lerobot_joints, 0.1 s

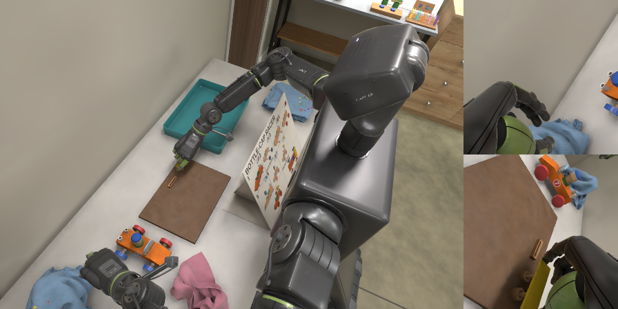R joints 72 44 -107 93 92 -22 -57, 481 -124 57, 34 0 -94, 0 100 0, 47, tips 15 3 125, 15 87 125, 6 43 70, -10 40 62, -21 40 56. L joints 24 87 -55 124 4 -31 63, 444 348 175, 39 13 -91, -88 36 -32, 20, tips 15 -29 125, 24 -64 125, 6 -64 126, -10 -40 66, -22 -39 59. Torso joints 474. Base. Camera 132 454 963, 17 -60 -78, -91 -40 11
{"right_j1.pos": 71.7, "right_j2.pos": 44.4, "right_j3.pos": -107.2, "right_j4.pos": 93.3, "right_j5.pos": 92.1, "right_j6.pos": -21.6, "right_j7.pos": -56.7, "right_grip.pos": 49, "right_thumb_x.pos": 15.1, "right_thumb_y.pos": 2.9, "right_thumb_z.pos": 124.5, "right_index_x.pos": 15.4, "right_index_y.pos": 87.4, "right_index_z.pos": 125.2, "right_middle_x.pos": 6.1, "right_middle_y.pos": 43.2, "right_middle_z.pos": 69.7, "right_ring_x.pos": -10.2, "right_ring_y.pos": 39.9, "right_ring_z.pos": 61.9, "right_little_x.pos": -21.1, "right_little_y.pos": 39.7, "right_little_z.pos": 55.9, "left_j1.pos": 24.4, "left_j2.pos": 86.5, "left_j3.pos": -55.0, "left_j4.pos": 124.3, "left_j5.pos": 4.2, "left_j6.pos": -30.6, "left_j7.pos": 63.1, "left_grip.pos": 21, "left_thumb_x.pos": 15.2, "left_thumb_y.pos": -29.2, "left_thumb_z.pos": 124.5, "left_index_x.pos": 23.8, "left_index_y.pos": -64.1, "left_index_z.pos": 125.4, "left_middle_x.pos": 6.3, "left_middle_y.pos": -64.5, "left_middle_z.pos": 125.5, "left_ring_x.pos": -9.7, "left_ring_y.pos": -40.5, "left_ring_z.pos": 65.7, "left_little_x.pos": -21.7, "left_little_y.pos": -39.3, "left_little_z.pos": 59.5, "t1.pos": 474.5, "forward.pos": 0.0, "left.pos": 0.0, "turn_left.pos": 0.0}

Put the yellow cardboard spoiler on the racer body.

{"right_j1.pos": 72.6, "right_j2.pos": 45.0, "right_j3.pos": -106.9, "right_j4.pos": 94.3, "right_j5.pos": 91.9, "right_j6.pos": -22.5, "right_j7.pos": -55.8, "right_grip.pos": 34, "right_thumb_x.pos": 15.3, "right_thumb_y.pos": 15.0, "right_thumb_z.pos": 124.5, "right_index_x.pos": 16.1, "right_index_y.pos": 75.1, "right_index_z.pos": 125.1, "right_middle_x.pos": 6.1, "right_middle_y.pos": 43.2, "right_middle_z.pos": 66.7, "right_ring_x.pos": -10.2, "right_ring_y.pos": 39.9, "right_ring_z.pos": 58.9, "right_little_x.pos": -21.1, "right_little_y.pos": 39.7, "right_little_z.pos": 53.9, "left_j1.pos": 24.4, "left_j2.pos": 86.5, "left_j3.pos": -55.0, "left_j4.pos": 124.3, "left_j5.pos": 4.2, "left_j6.pos": -30.6, "left_j7.pos": 63.1, "left_grip.pos": 21, "left_thumb_x.pos": 15.2, "left_thumb_y.pos": -28.5, "left_thumb_z.pos": 124.6, "left_index_x.pos": 23.7, "left_index_y.pos": -63.8, "left_index_z.pos": 125.4, "left_middle_x.pos": 6.3, "left_middle_y.pos": -64.4, "left_middle_z.pos": 125.6, "left_ring_x.pos": -9.7, "left_ring_y.pos": -40.5, "left_ring_z.pos": 65.8, "left_little_x.pos": -21.3, "left_little_y.pos": -39.3, "left_little_z.pos": 58.9, "t1.pos": 474.5, "forward.pos": 0.0, "left.pos": 0.0, "turn_left.pos": 0.0}
